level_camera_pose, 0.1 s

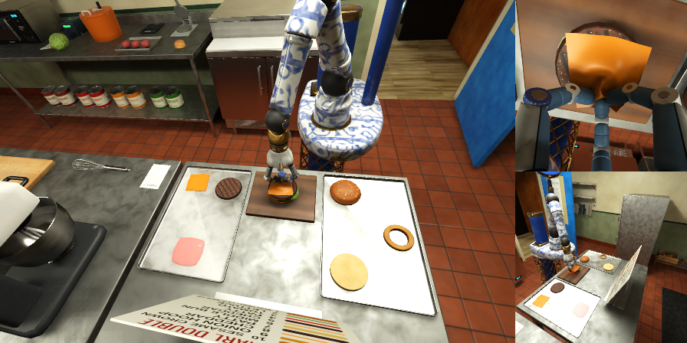R 14 694 556, 1 100 -8, -88 4 47, 7, tips 0 -17 133, 15 8 131, 1 0 132. Base. Camera 755, -8 75 65, 99 10 0
R504674389501600492412504547007t500500500i500500500m500500500 B500500500

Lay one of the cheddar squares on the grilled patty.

R504674389501600492412504547004t500502498i498500499m498500497
